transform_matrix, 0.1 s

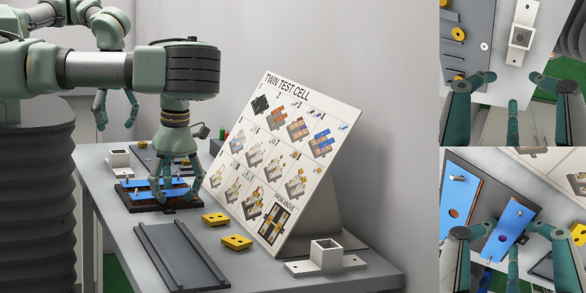R 407 -137 30, 0 3 -100, 0 -100 -3, 52, tips 0 -38 147, 26 17 145, -27 17 145. L 345 221 99, 0 0 -100, -72 -69 0, 64, tips 0 40 147, 34 -20 147, -34 -20 147. Base. Camera 10 -1537 535, 32 91 -27, 95 -32 4
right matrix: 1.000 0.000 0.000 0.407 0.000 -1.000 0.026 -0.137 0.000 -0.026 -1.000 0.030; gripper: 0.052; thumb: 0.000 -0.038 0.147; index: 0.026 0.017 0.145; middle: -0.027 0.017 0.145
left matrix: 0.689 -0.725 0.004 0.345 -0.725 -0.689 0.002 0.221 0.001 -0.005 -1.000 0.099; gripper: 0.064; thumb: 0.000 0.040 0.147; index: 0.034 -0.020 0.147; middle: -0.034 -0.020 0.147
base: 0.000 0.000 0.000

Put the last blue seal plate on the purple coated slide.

right matrix: 1.000 0.000 0.000 0.407 0.000 -1.000 0.026 -0.137 0.000 -0.026 -1.000 0.026; gripper: 0.037; thumb: 0.000 -0.030 0.145; index: 0.023 0.012 0.145; middle: -0.024 0.012 0.144
left matrix: 0.689 -0.724 0.004 0.346 -0.724 -0.689 0.004 0.221 0.000 -0.005 -1.000 0.099; middle: -0.034 -0.020 0.146
